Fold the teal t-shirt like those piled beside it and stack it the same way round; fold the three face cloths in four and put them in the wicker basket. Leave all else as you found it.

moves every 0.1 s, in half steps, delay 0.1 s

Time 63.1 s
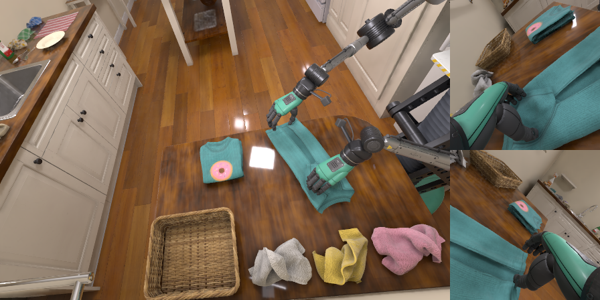C555 R524683390487599496406486469057t515511625i521583626m504583626r487584622l472585610e618641456 L549691332500600499594501533074t515496625i521407626m504409625r487413622l473411609e652653308

R506508491501498496500m500502500l500502500
R508510490501498496500t501496500i500503500m500503500r500503500l500503499
R508512490503498495500i500503500m500503500r500503500
R508512490503496493500t500496500i500505500m500505500r500505500l500504498
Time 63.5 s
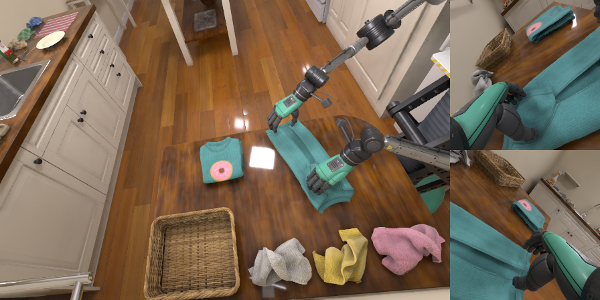C555 R526685388490599496406489467064t515507625i521586626m504586626r487587622l472589609e617641455 L549691332500600499594501533074t515496625i521407626m504409625r487413622l473411609e652653308

R508512490503496493500i500503500r500503500
R508510488501498494500t500495500i500505500m500505500r500505500l500505498
R508512488501498496500i500503500r500503500
R508512488503498495500t500495500i500505500m500504500r500505500l499507497
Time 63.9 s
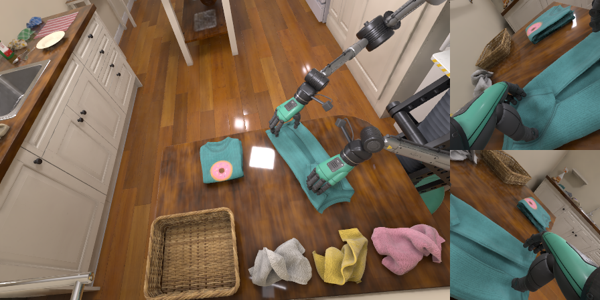C555 R528687386495600498406494465073t515503625i521591626m504591626r487591622l473590609e616642453 L549691332500600499594501533074t515496625i521407626m504409625r487413622l472411609e652653308

R508512490503496493500t500496500m500503500
R508510490t500496500i500504500m500504500r500504500l499505498
R506508491501498496500t500496500i500503500m500504500r500503500l499506498
R505508493501498496500r500503500
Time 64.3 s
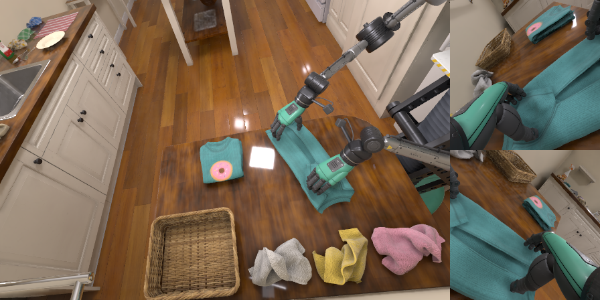C555 R529690384498600499407498463083t515498625i521596626m504595626r487596622l473594607e615642451 L549691332500600499594501533074t515496625i521407626m504409625r487413622l472411609e652653308

R503506495
R504504497l500502499
Ri500501500r500499500l500501500
Rt500505501i499498500m501499500r500495500l500498501
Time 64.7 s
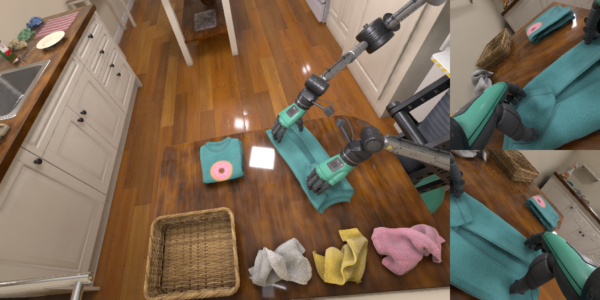C555 R530691383500600500407500462089t515495625i521598626m504598626r487599622l472597606e615642450 L549691332500600499594501533074t515496625i521407626m504409625r487413622l472411609e652653308

Rt500509502i499496501m501498500
Rt500510502
R500502500t500506501m500498500
R500506500
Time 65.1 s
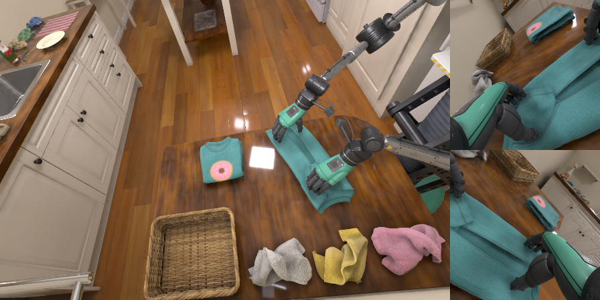C555 R531691383500600500407500462079t515502626i521595626m504597626r487594622l472595607e615642450 L549691332500600499594501533074t515496625i521407626m504409625r487413622l472411609e652653308

R500510500
R500510498
R500508500t500499500r500499500
hold
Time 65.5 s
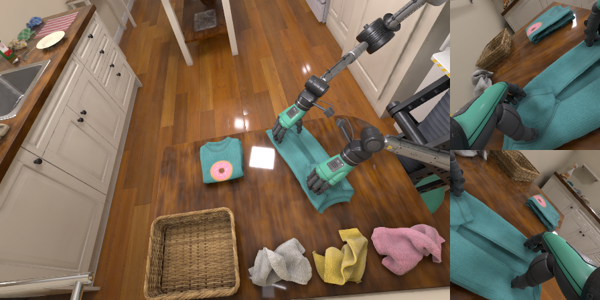C555 R530692383500600500407500462077t515503626i520595627m504596626r487594622l472595607e615642450 L549691332499600499594501533074t515496625i521407626m504409625r487413622l473411609e652653308

Rt501499500i500501500m500501500
R500504500t501498499
Rt501499500
L500502500
R498504502502502500500t501499500l500499500 L496502499
R497504505 L492504500502502498500
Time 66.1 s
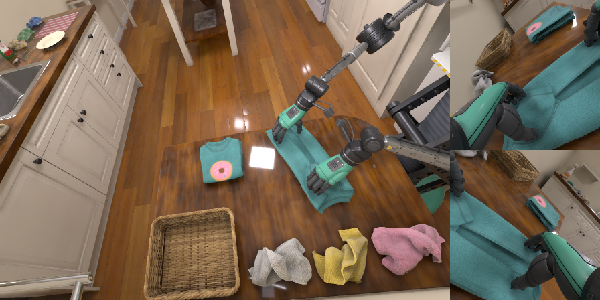C555 R530692383500600500407500462079t515502626i520595627m504596625r487593622l472595607e615642450 L549691332500600499594501533074t515496625i521407626m504409625r487413622l472411609e652653308

R495506505500504500500t500501500i500499500m500499500 L488504500502504500500
R495504507500506500500 L484502501500506500500
R493504507500508498500 L480502502500508500500
R491506508500508498500t500500499 L478504502500508498500
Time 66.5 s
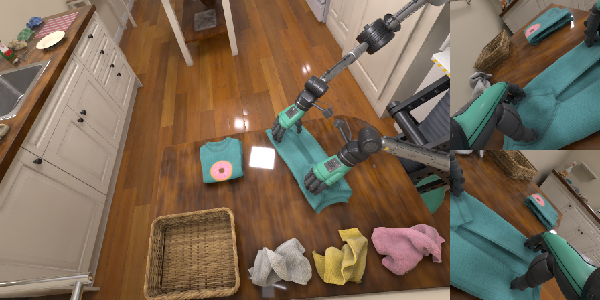C555 R530692383500600500406500465078t515502626i520595627m504596625r487593622l472594607e615642449 L547691332500600500595500530074t515497625i521408626m504410625r487413622l472411609e650653308

R492504510500508500500i500501499m500501500 L478504502500508500500
R492504510502508500500t500499499 L476502505500508500500
R492504510502508500500m499500500r500498500l500499501 L476502505500508500500
R489504508500508500500m500499500r500497500l500498501 L474504503500508500500
